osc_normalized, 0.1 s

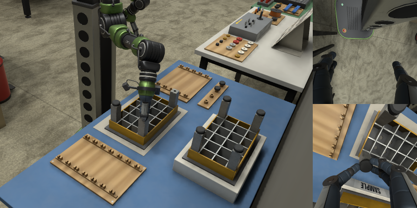R 412 -525 147, -3 5 -100, -35 94 5, 21, tips 0 -19 145, 12 19 146, -12 20 147. L -49 223 78, -10 0 -99, -99 5 10, 126, tips 0 75 145, 12 -74 147, -12 -74 147. Base. Camera 719 -1307 822, -26 76 -60, 92 39 9

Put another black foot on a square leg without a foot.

[-0.002, 0.002, -0.005, 0.000, 0.000, 0.000, 0.90, 0.000, -0.020, 0.010, 0.000, 0.016, 0.006, 0.000, 0.018, 0.009, 0.000, 0.000, 0.000, 0.000, 0.000, 0.000, -1.00, 0.000, 0.000, 0.000, 0.000, 0.000, 0.000, 0.000, 0.000, 0.000, 0.000, 0.000, 0.000]
